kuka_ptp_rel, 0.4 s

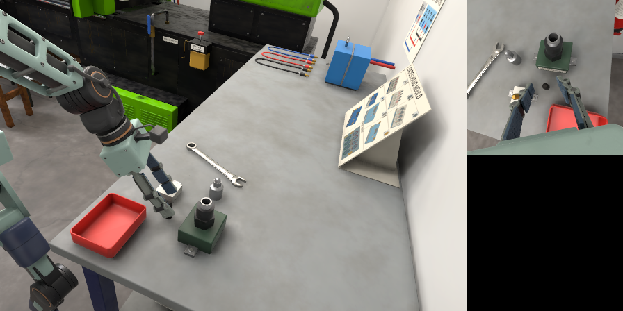R joints 19 43 64 128 -100 34 -97, 449 286 918, 40 28 -87, 57 -82 -1, 58. Torso joints 365. Camera 758 -82 1413, -33 73 -60, 85 51 14

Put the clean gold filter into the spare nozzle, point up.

PTP_REL {A1 -2.87, A2 -2.24, A3 4.32, A4 -0.24, A5 6.77, A6 0.52, A7 -5.53}
SET_torso({t1 1.0})
